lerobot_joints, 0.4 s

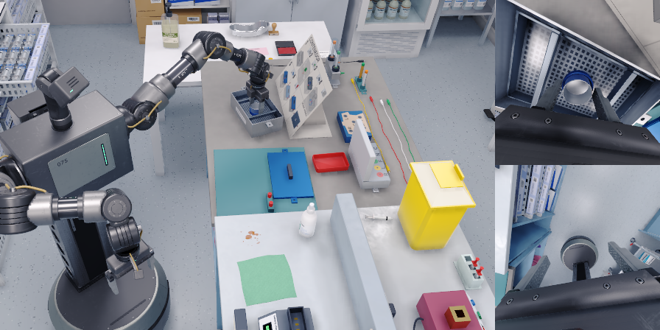R joints 124 8 -113 83 -77 35 162, 555 -99 253, 0 0 -100, 0 -100 0, 110. L joints 20 113 -88 69 -30 41 -27, 69 852 62, 0 0 -100, 99 -12 0, 59. Torso joints 722. Base. Camera 1319 -423 1532, -49 49 -72, 68 74 4
{"right_j1.pos": 123.8, "right_j2.pos": 8.1, "right_j3.pos": -112.6, "right_j4.pos": 83.0, "right_j5.pos": -77.4, "right_j6.pos": 35.2, "right_j7.pos": 162.2, "right_grip.pos": 100, "left_j1.pos": 20.1, "left_j2.pos": 113.3, "left_j3.pos": -87.9, "left_j4.pos": 68.9, "left_j5.pos": -29.8, "left_j6.pos": 40.7, "left_j7.pos": -26.6, "left_grip.pos": 54, "t1.pos": 722.3, "forward.pos": 0.0, "left.pos": 0.0, "turn_left.pos": 0.0}

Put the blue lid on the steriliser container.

{"right_j1.pos": 123.8, "right_j2.pos": 8.2, "right_j3.pos": -112.6, "right_j4.pos": 83.1, "right_j5.pos": -77.4, "right_j6.pos": 35.2, "right_j7.pos": 162.2, "right_grip.pos": 100, "left_j1.pos": 19.1, "left_j2.pos": 114.8, "left_j3.pos": -86.5, "left_j4.pos": 69.6, "left_j5.pos": -30.5, "left_j6.pos": 41.5, "left_j7.pos": -26.8, "left_grip.pos": 56, "t1.pos": 722.4, "forward.pos": 0.0, "left.pos": 0.0, "turn_left.pos": 0.0}
